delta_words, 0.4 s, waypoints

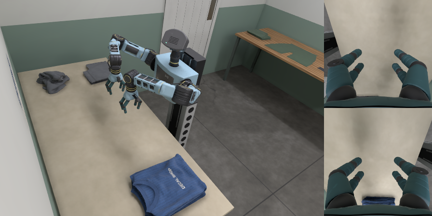R -203 899 1224, -1 100 0, 83 1 56, 69, tips 18 -43 131, 19 43 131, -19 43 131, -19 -43 131. L -88 898 1056, 0 100 0, -83 0 -56, 69, tips 19 43 131, 19 -43 131, -19 -43 131, -19 43 131. Base. Camera 1148, 7 64 77, 99 -12 0

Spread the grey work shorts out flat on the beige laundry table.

R right 0 tipaway 0 open 1t500500500i500500500m500500500r500500500 L right 0 open 1t500500500i500500500m500500500r500500500 B520374501
